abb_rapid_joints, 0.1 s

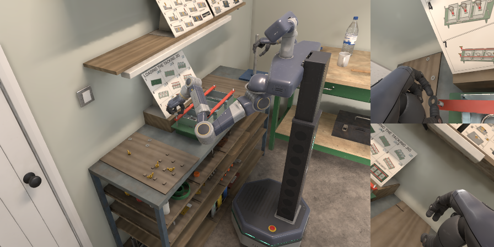R joints 96 53 -21 112 95 -99 -19, 330 -429 308, 47 12 -88, 85 23 48, 30, tips 15 24 125, 24 69 125, 6 69 125, -10 40 66, -21 40 59. L joints 51 69 -68 102 36 -100 62, 533 280 159, 0 0 -100, -87 -49 0, 9, tips 18 -30 107, 19 -62 108, 6 -45 63, -10 -42 56, -22 -42 51. Torso joints 578. Base. Camera -314 1350 1038, 49 -66 -57, -83 -55 -7
T_ROB_R: MoveAbsJ [96.0,53.4,-20.7,111.8,95.1,-99.4,-19.1], vmax, fine, tool0;
T_ROB_R: g_MoveTo 30.1;
T_ROB_R: Set_thumb [15.4,24.1,124.7];
T_ROB_R: Set_index [24.0,69.0,125.5];
T_ROB_R: Set_middle [6.3,69.3,124.8];
T_ROB_R: Set_ring [-9.7,40.4,65.8];
T_ROB_R: Set_little [-21.1,39.5,59.4];
T_ROB_L: MoveAbsJ [50.5,69.2,-67.6,102.1,36.4,-100.1,61.5], vmax, fine, tool0;
T_ROB_L: g_MoveTo 8.5;
T_ROB_L: Set_thumb [17.7,-29.9,107.2];
T_ROB_L: Set_index [18.5,-61.7,108.4];
T_ROB_L: Set_middle [6.5,-45.2,62.9];
T_ROB_L: Set_ring [-10.4,-42.4,56.0];
T_ROB_L: Set_little [-22.1,-41.5,51.2];
Set_torso [577.5];
Set_base [0.0,0.0,0.0];

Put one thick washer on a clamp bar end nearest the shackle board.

T_ROB_R: g_MoveTo 30.2;
T_ROB_R: Set_thumb [15.4,23.5,124.5];
T_ROB_R: Set_index [23.9,69.1,125.5];
T_ROB_R: Set_middle [6.3,69.2,124.8];
T_ROB_R: Set_ring [-9.7,40.4,65.4];
T_ROB_R: Set_little [-20.8,39.6,59.5];
T_ROB_L: MoveAbsJ [50.4,67.9,-68.7,102.2,35.1,-99.4,62.1], vmax, fine, tool0;
T_ROB_L: g_MoveTo 0.0;
T_ROB_L: Set_thumb [17.9,-37.0,103.6];
T_ROB_L: Set_index [19.8,-52.8,104.0];
T_ROB_L: Set_middle [6.5,-44.4,62.6];
T_ROB_L: Set_ring [-10.7,-42.6,55.7];
T_ROB_L: Set_little [-21.7,-41.5,51.1];
Set_base [0.0,0.1,0.0];
